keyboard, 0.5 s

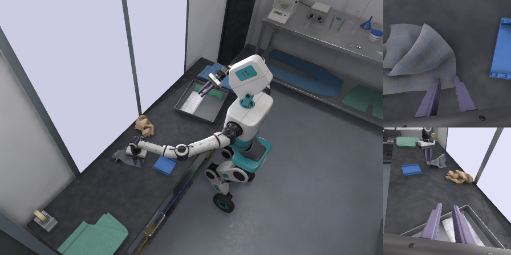R 147 1417 1461, -70 57 -43, -52 0 85, 26. L -278 1625 962, -2 100 1, 98 2 -20, 31. Base. Camera 1639, 4 78 62, 100 -6 0

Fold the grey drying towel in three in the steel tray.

L> f4 x3
